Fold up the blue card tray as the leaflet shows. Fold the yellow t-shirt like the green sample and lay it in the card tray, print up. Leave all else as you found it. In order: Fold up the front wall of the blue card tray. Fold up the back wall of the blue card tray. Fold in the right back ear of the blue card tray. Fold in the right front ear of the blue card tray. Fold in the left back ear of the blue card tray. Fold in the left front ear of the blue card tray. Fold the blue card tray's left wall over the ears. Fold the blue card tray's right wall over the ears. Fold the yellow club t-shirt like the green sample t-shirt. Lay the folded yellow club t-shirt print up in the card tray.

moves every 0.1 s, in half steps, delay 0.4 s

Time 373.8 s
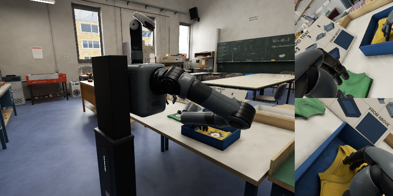C512 R583620500505600505576493564096t517487622i529606623m506607625r482607621e589556397 L546584563517598499402517509029t517476623i526430625m506430625r485430621e426525571

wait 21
R500504500
hold
R500504500
hold
hold
hold
hold
Rt500505501i500496501m500499500r500499500
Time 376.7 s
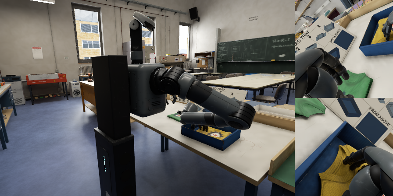C512 R583621500505600505576493564096t517487622i529606623m506607625r482607621e589556397 L546584563517598499402517509029t517476623i526430625m506430625r485430621e426525571

Rt500510502i499491502m500493500r501493500
R502500502i499492501m500495500r501490500
Ri499495500m500495500r500496500
R502498502m500495500r500496500
R502498502m500499500r500496500
Rt500515501i499492501m500496500r501494500
Rt501527501i499485502m500493501
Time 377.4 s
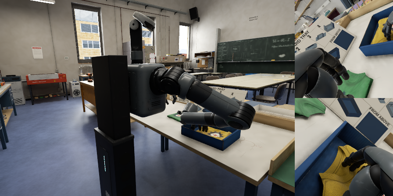C512 R584621500505600505576493564089t517495623i528598625m506602624r483601621e589556397 L546584563517598499402517509029t517476623i526430625m506430625r485430621e426525571

Rt501523500i499487501r500496500
Rt500510499i500494500m500494500r500495500
Rt500503498i500495498m500492499r501491500
Rt499500499i500495499m500491499r501488500
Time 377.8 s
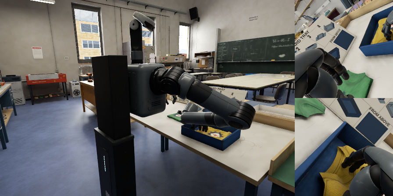C512 R584620500505600505576493564081t517499624i528595625m506599624r483596621e589556397 L546584563517598499402517509029t517476623i526430625m506430625r485430621e426525571

Rt500499499m500492500r501488500
Ri500497500m500494500r501491500
Rt500499500m500496500r501494500
Rm500497500r500496500
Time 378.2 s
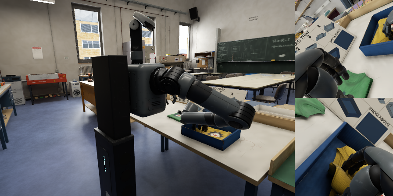C512 R584620500505600505576493564051t518520624i527582626m506592625r483591621e589556397 L546584563517598499402517509029t517476623i526430625m506430625r485430621e426525571

Rr500497500
Rr500497500
Rm500499500
hold
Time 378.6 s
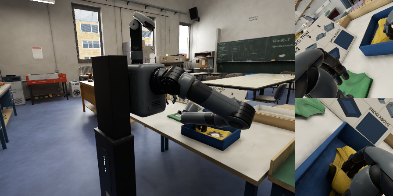C512 R584620500505600505576493564044t517519623i526577625m506583624r485578621e589556397 L546584563517598499402517509029t517476623i526430625m506430625r485430621e426525571

Rt500499500m500499500
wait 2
R500504500t499493502i501506501m500505501r499506501
R500506500498502502500t499483502i502516501m500513501r498517501
R500504500t500478500i502521500m500518500r498519501
R502504502t500482498m500516499r498519499
Ri501508499m500512499r498517497
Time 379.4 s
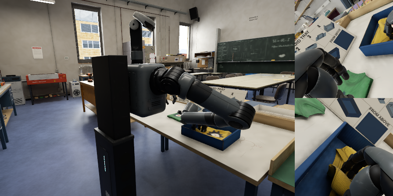C512 R584620500505600505576493564044t517518623i526577625m506581624r485574621e589556397 L546584563517598499402517509029t517476623i526430625m506430625r485430621e426525571

R504502502t500497499m500508499r499514497
Rr499510497
R502502502
Rm500501500r500499500
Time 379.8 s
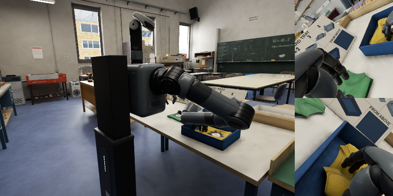C512 R584621500505600504577494563083t517497624i528597625m506597625r483593623e589556398 L546584563517598499402517509029t517476623i526430625m506430625r485430621e426525571

Rm500499500r501494502
Rr501493502
Rm500498501
Rm500498501r500497501
